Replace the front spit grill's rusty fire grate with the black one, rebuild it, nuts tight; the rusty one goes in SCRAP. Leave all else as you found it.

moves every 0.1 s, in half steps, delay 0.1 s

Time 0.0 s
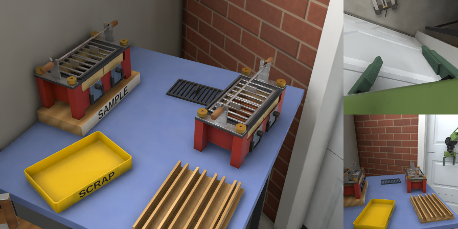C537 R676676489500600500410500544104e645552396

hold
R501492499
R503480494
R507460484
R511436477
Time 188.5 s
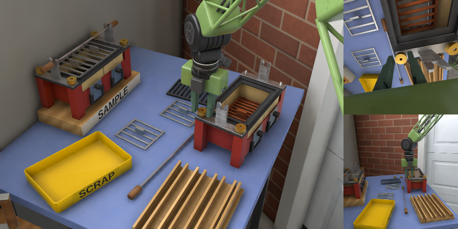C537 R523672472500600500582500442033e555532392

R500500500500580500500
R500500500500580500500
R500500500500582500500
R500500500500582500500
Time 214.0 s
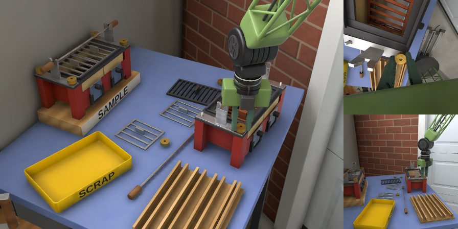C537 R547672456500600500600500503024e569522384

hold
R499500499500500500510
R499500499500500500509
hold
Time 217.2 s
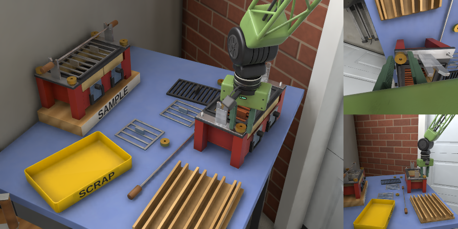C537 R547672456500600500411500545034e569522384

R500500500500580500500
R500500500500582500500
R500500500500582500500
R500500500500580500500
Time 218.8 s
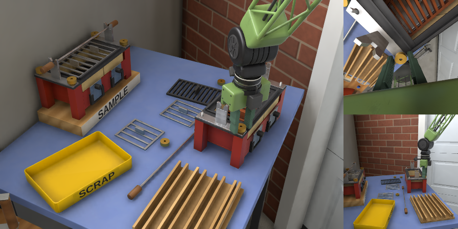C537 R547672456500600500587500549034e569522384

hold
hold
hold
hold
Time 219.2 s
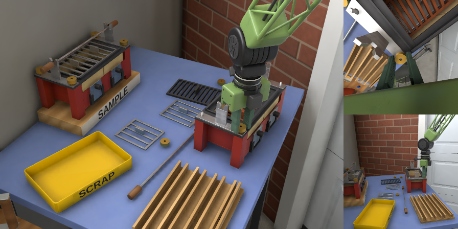C537 R547672456500600500587500549027e569522384

hold
R500500500500496500500
R500500500500468500500
R500500500500436500500
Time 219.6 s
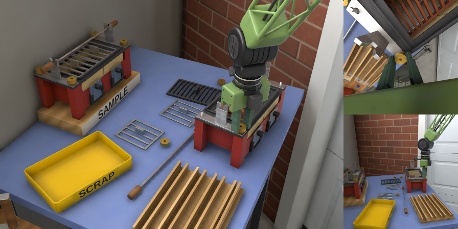C537 R547672456500600500585500553026e569522384

R500500500500422500500
R500500500500420500500
R500500500500420500500
R500500500500420500500
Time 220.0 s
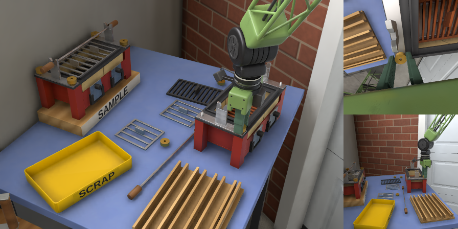C537 R547672456500600500541500591026e569522384

R500500500500420500500
R500500500500420500500
R500500500500418500500
R500500500500418500500
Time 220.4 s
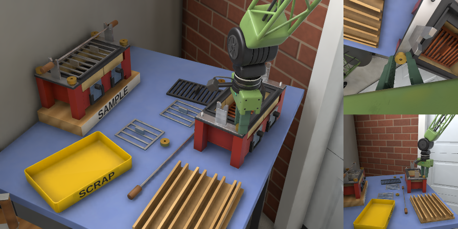C537 R547672456500600500489500599026e569522384

R500500500500420500500
R500500500500420500500
R500500500500420500500
R500500500500420500500
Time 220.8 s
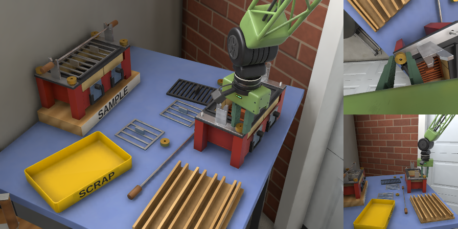C537 R547672456500600500427500569026e569522384

R500500500500420500500
R500500500500420500500
R500500500500418500500
R500500500500418500500
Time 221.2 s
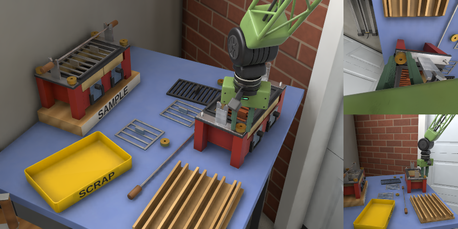C537 R547672456500600500401500514026e569522384

R500500500500420500500
R500500500499420499500
R500500500499420499500
R500500500500420500500
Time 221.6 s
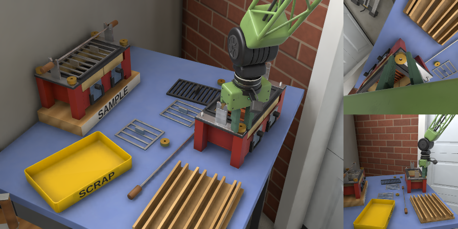C537 R547672456500600500408500461026e569522384

R500500500500420500500
R500500500500420500500
R500500500500418500500
R500500500500418500500
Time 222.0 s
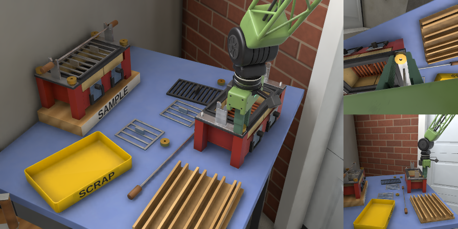C537 R547672456500600500454500411026e569522384

R500500500500420500500
R500500500500420500500
R500500500500420500500
R500500500500420500500
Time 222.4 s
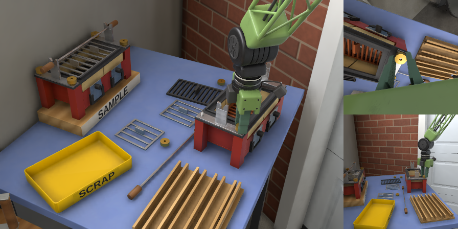C537 R547672456500600500515500401026e569522384

R500500500500420500500
R500500500500420500500
R500500500500418500500
R500500500500418500500
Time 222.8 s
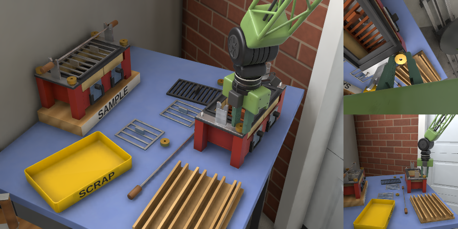C537 R547672456500600500569500428026e569522384

R500500500499420499500
R500500500499420499500
R500500500500420500500
R500500500500428500500
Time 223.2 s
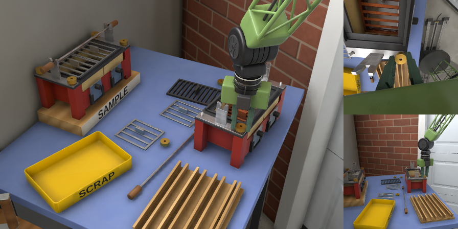C537 R547672456500600500598500481026e569522384

R500500500500456500500
hold
hold
R500500500500500500510
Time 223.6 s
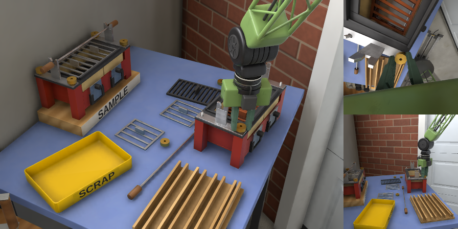C537 R547672456500600500600500508026e569522384

R500500500500500500507
hold
hold
hold
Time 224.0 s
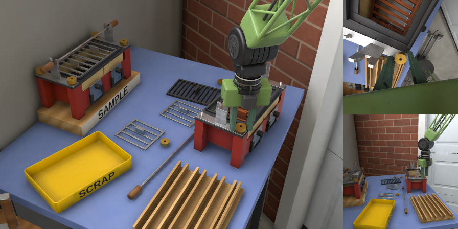C537 R547672456500600500600500508033e569522384

R500500500500522500500
R500500500500556500500
R500500500500574500500
R500500500500580500500
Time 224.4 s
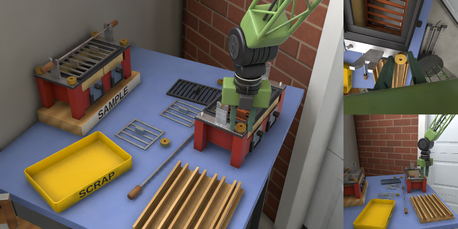C537 R547672456500600500598500481033e569522384

R500500500500580500500
R500500500500580500500
R500500500500580500500
R500500500500580500500
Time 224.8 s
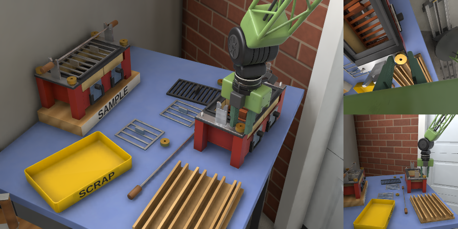C537 R547672456500600500569500428033e569522384

R500500500500582500500
R500500500500582500500
R500500500500580500500
R500500500500580500500
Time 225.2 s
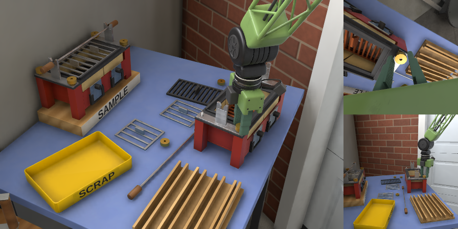C537 R547672456500600500521500402033e569522384

R500500500500580500500
R500500500500580500500
R500500500500580500500
R500500500500580500500
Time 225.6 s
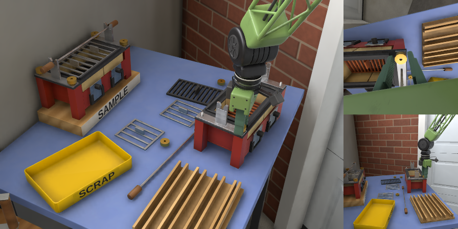C537 R547672456500600500454500411033e569522384

R500500500500580500500
R500500500500580500500
R500500500500582500500
R500500500500582500500
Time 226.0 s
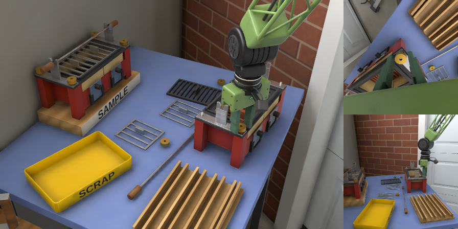C537 R547672456500600500415500447033e569522384

R500500500500580500500
R500500500500580500500
R500500500500580500500
R500500500500580500500
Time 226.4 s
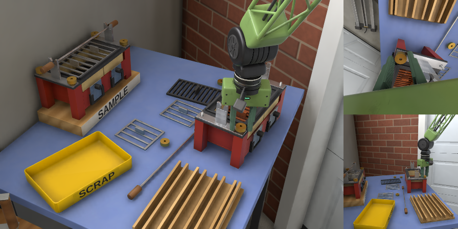C537 R547672456500600500401500514033e569522384

R500500500500580500500
R500500500500580500500
R500500500500580500500
R500500500500580500500
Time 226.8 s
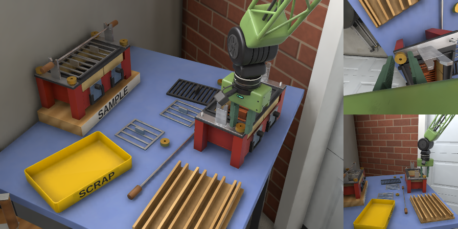C537 R547672456500600500428500569033e569522384

R500500500500582500500
R499500499500582500500
R499500499500580500500
R500500500500580500500
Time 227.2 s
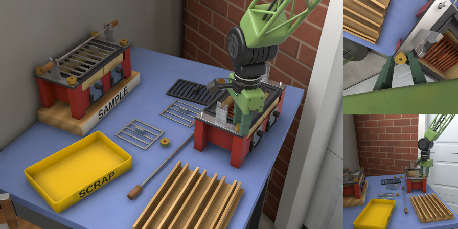C537 R547672456500600500474500597033e569522384

R500500500500580500500
R500500500500580500500
R500500500501580499500
R500500500501580499500
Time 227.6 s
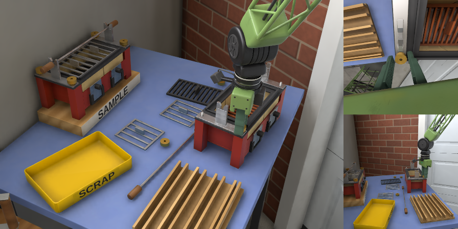C537 R547672456500600500542500591033e569522384

R500500500500580500500
R500500500500578500500
R500500500500554500500
hold
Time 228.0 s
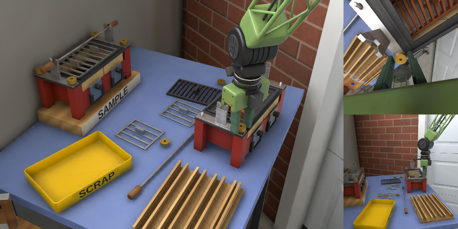C537 R547672456500600500585500553033e569522384

hold
R500500500500500500467
hold
hold
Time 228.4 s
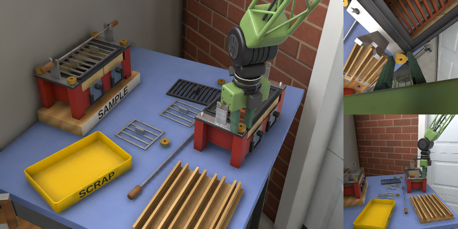C537 R547672456500600500587500549027e569522384

hold
hold
hold
R500500500500498500500
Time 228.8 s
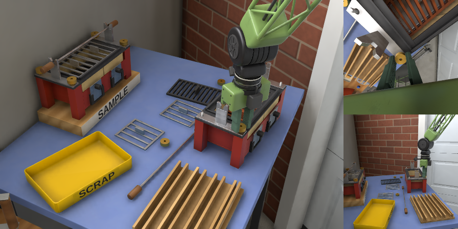C537 R547672456500600500587500549024e569522384

R500500500500472500500
R500500500500440500500
R500500500500422500500
R500500500500420500500
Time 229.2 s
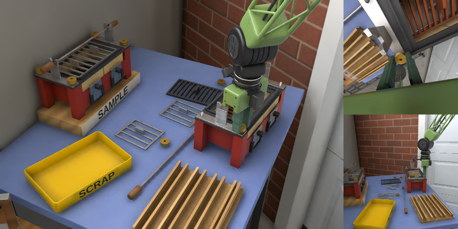C537 R547672456500600500574500568024e569522384

R500500500500420500500
R500500500500420500500
R500500500500420500500
R500500500500418500500
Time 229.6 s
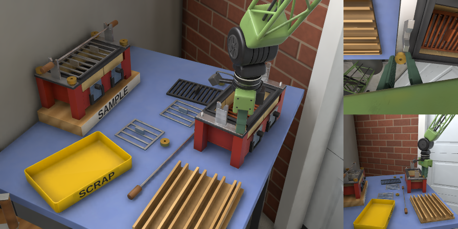C537 R547672456500600500513500599024e569522384

R500500500500418500500
R500500500500420500500
R500500500500420500500
R500500500500420500500
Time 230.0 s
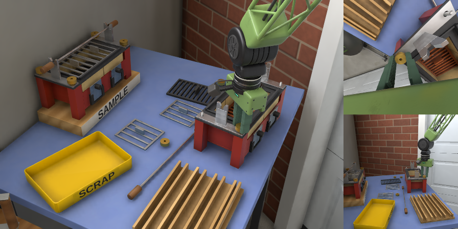C537 R547672456500600500460500592024e569522384

R500500500500420500500
R500500500500420500500
R500500500500420500500
R500500500500418500500
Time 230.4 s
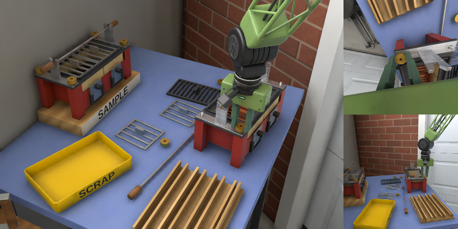C537 R547672456500600500411500545024e569522384

R500500500499418499500
R500500500499420499500
R500500500500420500500
R500500500500420500500
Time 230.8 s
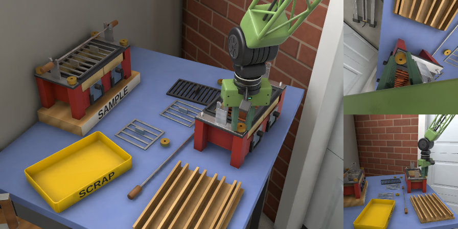C537 R547672456500600500400500492024e569522384

R500500500500420500500
R500500500500420500500
R500500500500418500500
R500500500500418500500
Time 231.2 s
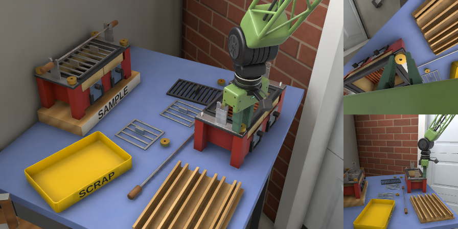C537 R547672456500600500428500430024e569522384

R500500500500420500500
R500500500500420500500
R500500500500420500500
R500500500500420500500
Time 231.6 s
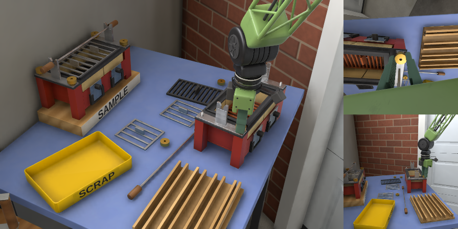C537 R547672456500600500482500402024e569522384

R500500500500420500500
R500500500500420500500
R500500500500418500500
R500500500500418500500
